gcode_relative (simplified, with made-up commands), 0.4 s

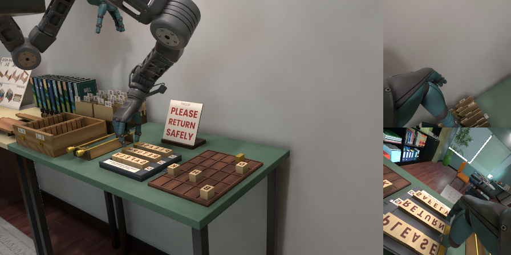R 256 -173 864, -1 0 -100, -100 0 1, 24, tips 14 20 124, 15 74 125, 6 43 73, -10 40 66. L 458 117 1211, 0 0 -100, -100 0 0, 96, tips 15 12 123, 21 -106 124, 4 -106 125, -13 -107 122. Camera -414 -1000 1235, 73 61 -31, 63 -78 -6

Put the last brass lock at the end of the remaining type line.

T1 G91 G1 X32.1 Y-71.9 Z0.4 A0.0 B0.0 C0.0 S23.8
